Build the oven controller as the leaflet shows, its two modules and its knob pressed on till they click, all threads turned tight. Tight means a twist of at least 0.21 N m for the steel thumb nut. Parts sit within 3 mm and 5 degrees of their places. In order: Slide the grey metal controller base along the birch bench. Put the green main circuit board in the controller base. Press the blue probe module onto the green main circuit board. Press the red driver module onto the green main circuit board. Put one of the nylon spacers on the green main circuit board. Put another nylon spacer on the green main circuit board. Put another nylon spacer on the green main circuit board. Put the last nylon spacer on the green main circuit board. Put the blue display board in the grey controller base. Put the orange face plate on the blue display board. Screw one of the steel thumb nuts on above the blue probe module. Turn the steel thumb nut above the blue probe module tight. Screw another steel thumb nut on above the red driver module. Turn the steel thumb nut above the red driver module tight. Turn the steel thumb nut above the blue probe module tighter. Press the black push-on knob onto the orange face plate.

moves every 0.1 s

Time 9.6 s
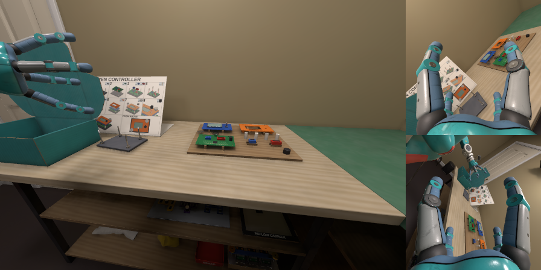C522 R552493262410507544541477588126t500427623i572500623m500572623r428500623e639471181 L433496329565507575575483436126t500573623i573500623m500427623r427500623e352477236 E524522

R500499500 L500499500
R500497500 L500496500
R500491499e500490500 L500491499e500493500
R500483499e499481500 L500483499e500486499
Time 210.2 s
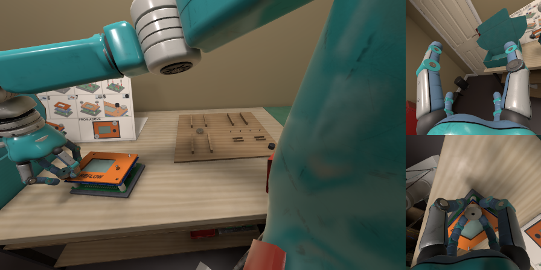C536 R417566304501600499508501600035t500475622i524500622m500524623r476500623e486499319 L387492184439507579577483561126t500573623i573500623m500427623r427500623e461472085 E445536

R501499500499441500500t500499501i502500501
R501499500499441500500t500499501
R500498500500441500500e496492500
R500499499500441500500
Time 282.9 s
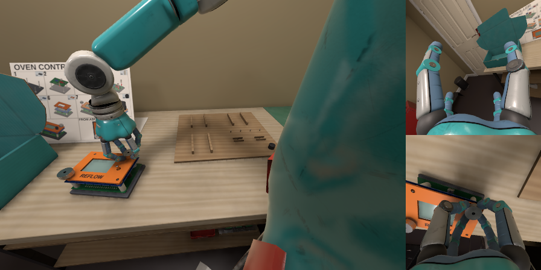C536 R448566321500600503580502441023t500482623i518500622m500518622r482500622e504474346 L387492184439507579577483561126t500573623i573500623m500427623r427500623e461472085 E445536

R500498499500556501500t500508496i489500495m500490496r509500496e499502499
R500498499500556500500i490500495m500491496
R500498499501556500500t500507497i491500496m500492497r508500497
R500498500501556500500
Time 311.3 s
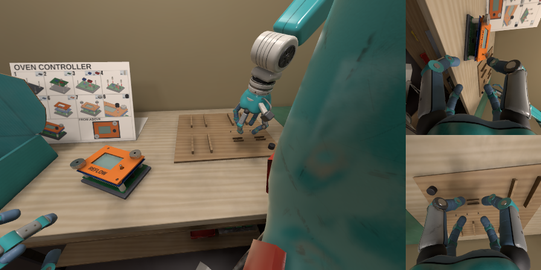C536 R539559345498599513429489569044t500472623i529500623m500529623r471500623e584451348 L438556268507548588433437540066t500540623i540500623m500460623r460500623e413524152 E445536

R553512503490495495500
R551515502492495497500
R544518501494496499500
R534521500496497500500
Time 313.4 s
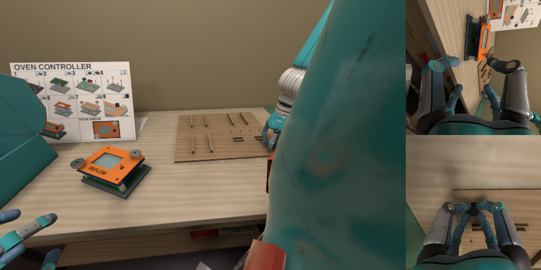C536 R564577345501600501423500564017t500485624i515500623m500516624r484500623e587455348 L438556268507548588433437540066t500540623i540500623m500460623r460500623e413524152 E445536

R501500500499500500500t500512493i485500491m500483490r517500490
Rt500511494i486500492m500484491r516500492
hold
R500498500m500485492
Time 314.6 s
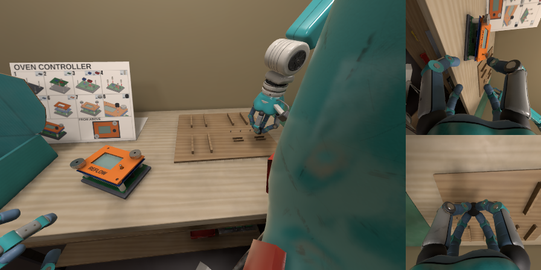C536 R546561347500599512427492568015t500486623i514500622m500515623r485500623e590450344 L438556268507548588433437540066t500540623i540500623m500460623r460500623e413524152 E445536

R450488499511504506500
R450490495509505508500
R450491492505505509500
R450492489501505509500e472516515
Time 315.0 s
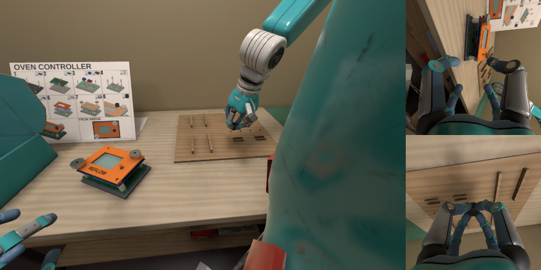C536 R524557346491597524433476570015t500486623i514500622m500515623r485500623e578455352 L438556268507548588433437540066t500540623i540500623m500460623r460500623e413524152 E445536

R451493487498505509500e471515513
R452494484496505508500
R452494482496505506500
R453496480495505505500
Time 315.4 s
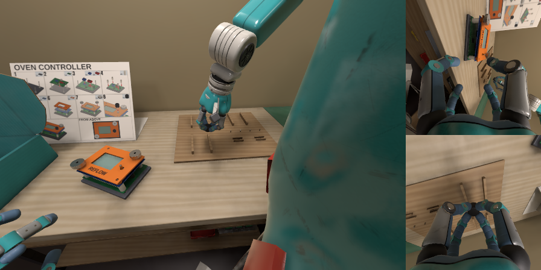C536 R503555339482596521442472576015t500486623i514500622m500515623r485500623e563461358 L438556268507548588433437540066t500540623i540500623m500460623r460500623e413524152 E445536

R454497479495505504500
R454496478494505503500
R454497477493505500500e451509501
R454498476492505497500
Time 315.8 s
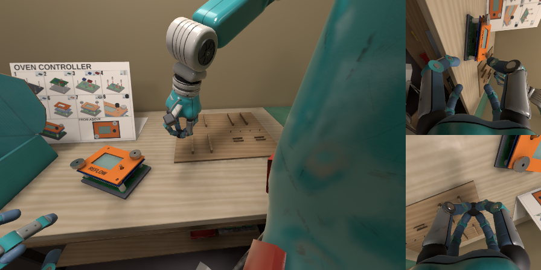C536 R482554330480597514449478583015t500486623i514500622m500515623r485500623e544467359 L438556268507548588433437540066t500540623i540500623m500460623r460500623e413524152 E445536

R454498475492504493500
R455499475493504491500
R455500475494504490500
R455501476495504491500
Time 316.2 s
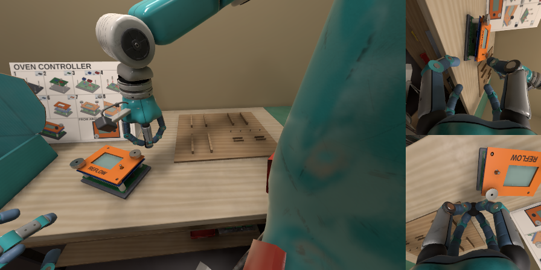C536 R462554319493600504453493588015t500486623i514500622m500515623r485500623e520471355 L438556268507548588433437540066t500540623i540500623m500460623r460500623e413524152 E445536

R460502478496503493500
R467503481498503496500e463509479
R479506488499502498500e476506485
R490507495
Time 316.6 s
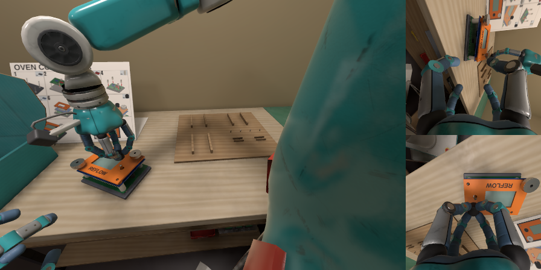C536 R449556311501600500456500590015t500486623i514500622m500515623r485500623e504475346 L438556268507548588433437540066t500540623i540500623m500460623r460500623e413524152 E445536

R497504499
R500501499
hold
hold
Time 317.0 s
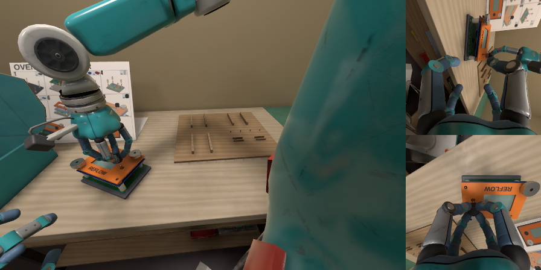C536 R447558310501600500456500590015t500486623i514500622m500515623r485500623e503476345 L438556268507548588433437540066t500540623i540500623m500460623r460500623e413524152 E445536

hold
R501501500
R501505500500500501500
R501507500500500502500
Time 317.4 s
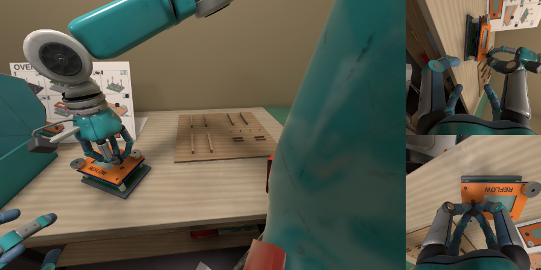C536 R447559310500600500456500590015t500486623i514500622m500515623r485500623e503477345 L438556268507548588433437540066t500540623i540500623m500460623r460500623e413524152 E445536

R501506500
R501505499
R501504499
R501503500
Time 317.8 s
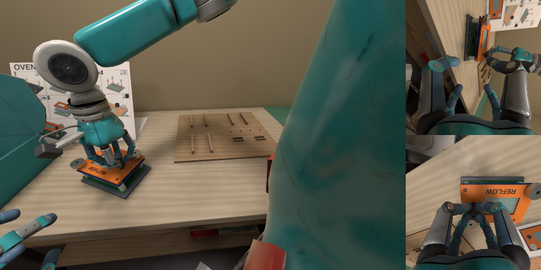C536 R447562310500600500457500590015t500486623i514500622m500515623r486500623e504478345 L438556268507548588433437540066t500540623i540500623m500460623r460500623e413524152 E445536

R500502500
hold
hold
R501499500
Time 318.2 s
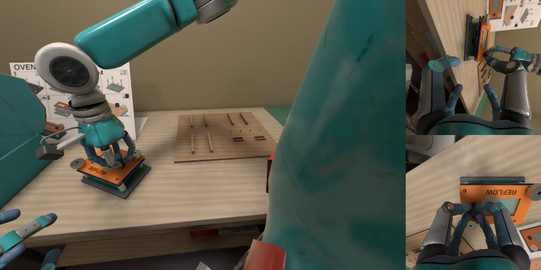C536 R447563310500600500456500590015t500486623i514500622m500515623r486500623e504479345 L438556268507548588433437540066t500540623i540500623m500460623r460500623e413524152 E445536

Rt500511494i488500494m501485492
Rt500514492i484500491m501481489r519500489
R501500499t500522485i473500481m501470478r530500478
R501501499t500526481i467500474m501465471r535500471
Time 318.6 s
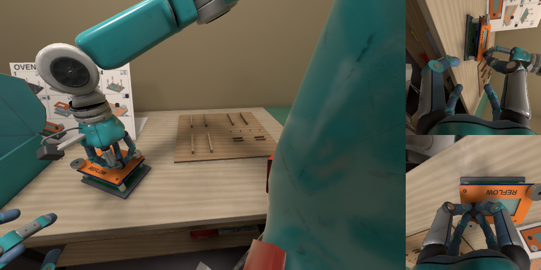C536 R447563310499600500456500590014t500487622i514500622m500514622r486500622e504479345 L438556268507548588433437540066t500540623i540500623m500460623r460500623e413524152 E445536

R501502499t500526480i467500473m501464470r535500470
R501502500t500527480i466500472m501464469r536500469
R501502500t500527479i465500471m501463468r536500468
R502503500t500528478i464500469m501462466r537500467
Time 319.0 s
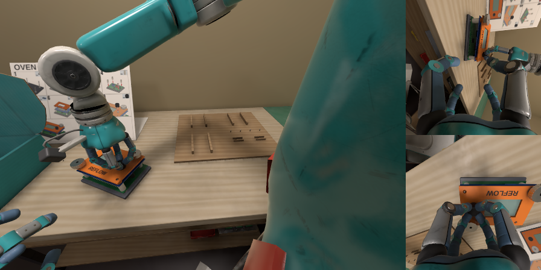C536 R447564310499600500456500590013t500487622i513500621m500514622r487500622e503480345 L438556268507548588433437540066t500540623i540500623m500460623r460500623e413524152 E445536

R502505500m501462466
R502506500m501463466
hold
R503506500
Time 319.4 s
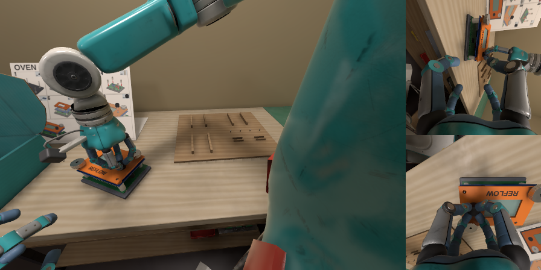C536 R447564310499600500456499590013t500487622i513500621m500514622r487500621e504480345 L438556268507548588433437540066t500540623i540500623m500460623r460500623e413524152 E445536

Ri464500467r537500466
hold
R503506500
R503508500
R504509500
R504511500i463500466m500462465r538500465
R504512501
Rt500528477m500462464r538500464
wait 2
R503509500t500529477i462500464m500461463r538500463
R502505500
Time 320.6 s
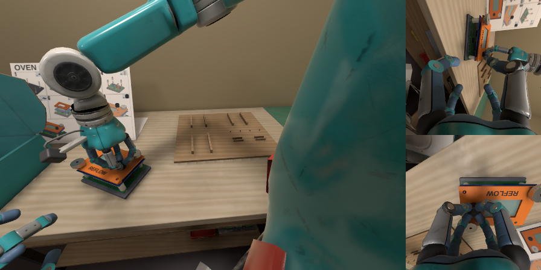C536 R447564310499600501456499590013t500487621i513500621m500514622r487500621e503480345 L438556268507548588433437540066t500540623i540500623m500460623r460500623e413524152 E445536

R501501500
R501499500
R501497500
R500495500
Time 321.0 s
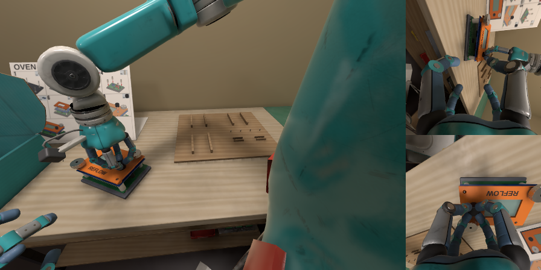C536 R448564310500600500456500590013t500487622i514500621m500514622r487500621e504480345 L438556268507548588433437540066t500540623i540500623m500460623r460500623e413524152 E445536

hold
hold
hold
R501498499t500523484i469500476m500468475r532500475
R501500499t500508496i488500494m500487494r513500494
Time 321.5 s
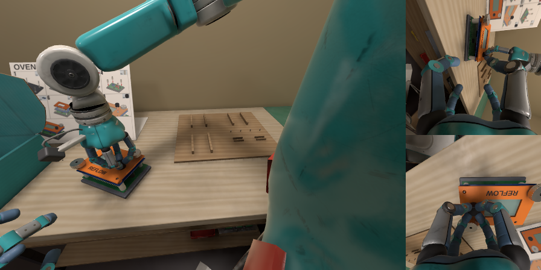C536 R447564310500600500456500590013t500487622i514500622m500514622r487500622e504480345 L438556268507548588433437540066t500540623i540500623m500460623r460500623e413524152 E445536

Rt500499500i501500500m500501500r499500500
R500498499t500498500i502500500m500502500r499500500
R500493499t500497499i502500499m500502499r498500499
R501486499t500497499i503500499m500503499r497500499
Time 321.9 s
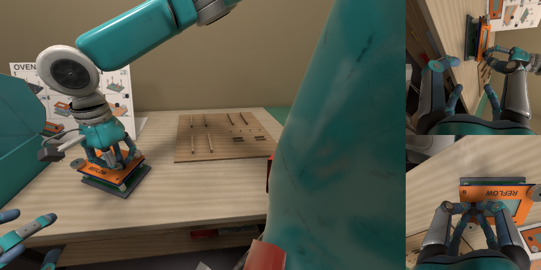C536 R447563310500600500456500590019t500484622i516500622m500517622r484500623e504480345 L438556268507548588433437540066t500540623i540500623m500460623r460500623e413524152 E445536

R502477499501500502500t500488501i512500501m500512501r487500500
R503469500501500503500t500485501i515500501m500515501r484500501e505479506
R506461499502500507500t500488501i513500501
R512458496503500511500
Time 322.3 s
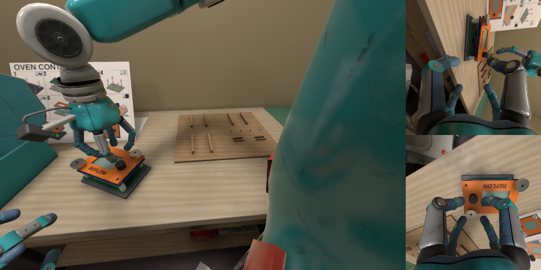C536 R448550310494600502456496590046t500470623i529500623m500529623r471500623e507471348 L438556268507548588433437540066t500540623i540500623m500460623r460500623e413524152 E445536

R521461493504500513500t500497500
R527467492504500513500m500502500
R529477491503500511500
R528488491502500508500
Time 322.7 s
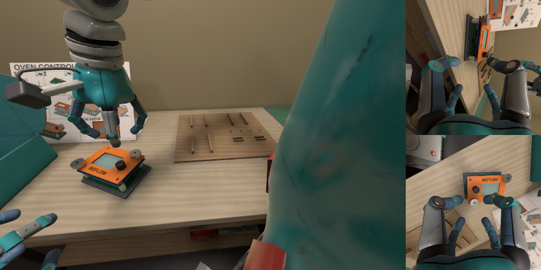C536 R458536307475597507459482589052t500467623i532500623m500532623r468500623e518463354 L438556268507548588433437540066t500540623i540500623m500460623r460500623e413524152 E445536

R521497493502500505500
R513501496
R506502498
R502500499500500500500
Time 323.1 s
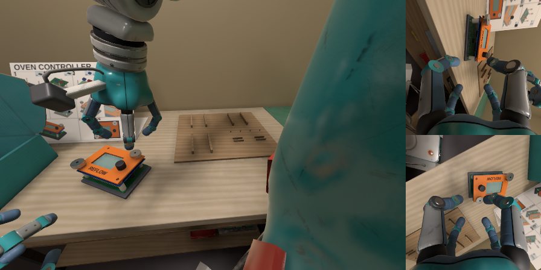C536 R464536305471595509459479589052t500467623i532500623m500533623r468500623e522464355 L438556268507548588433437540066t500540623i540500623m500460623r460500623e413524152 E445536

R501499500
hold
hold
hold
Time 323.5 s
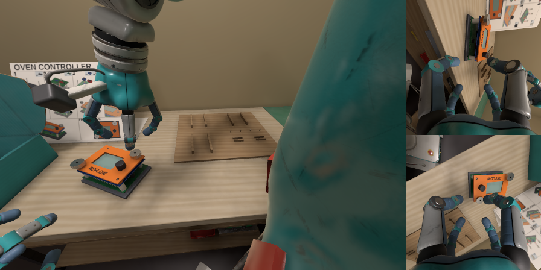C536 R464536305470595509460479589052t500467623i532500623m500533623r468500623e522464355 L438556268507548588433437540066t500540623i540500623m500460623r460500623e413524152 E445536

hold
hold
hold
hold
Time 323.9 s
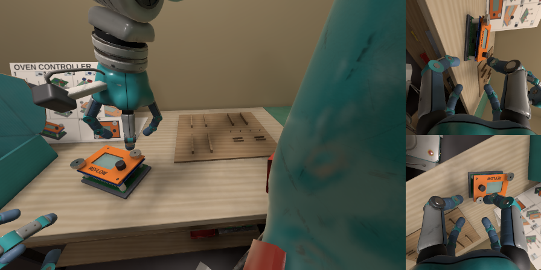C536 R464536305470595509460479589052t500467623i532500623m500533623r468500623e522464355 L438556268507548588433437540066t500540623i540500623m500460623r460500623e413524152 E445536

hold
hold
hold
hold
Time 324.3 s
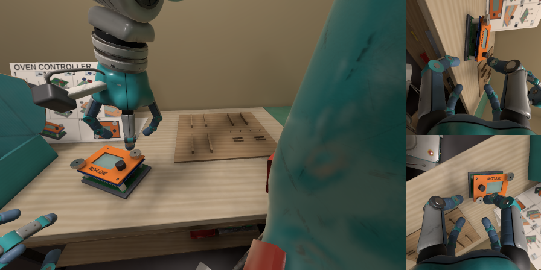C536 R464536305470595509460479589052t500467623i532500623m500533623r468500623e522464355 L438556268507548588433437540066t500540623i540500623m500460623r460500623e413524152 E445536

done
